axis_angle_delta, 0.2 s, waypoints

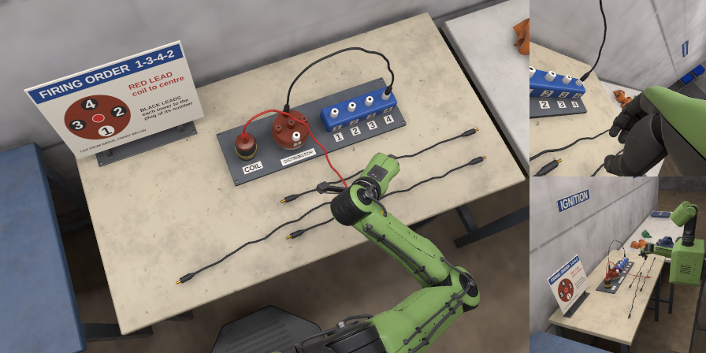R 392 -447 190, -1 -34 -94, 55 -79 28, 24, tips 15 27 124, 24 66 125, 6 66 126, -10 40 66. Base. Camera 174 -56 1242, 29 -12 -95, -39 -92 0

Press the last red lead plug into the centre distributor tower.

position: -2.7 1.4 -4.2; rotation: 0.58 -0.19 -0.79 10.3; thumb: 0.0 0.0 0.0; index: 0.0 0.1 0.0; middle: 0.0 0.1 0.0; ring: 0.0 0.0 0.0
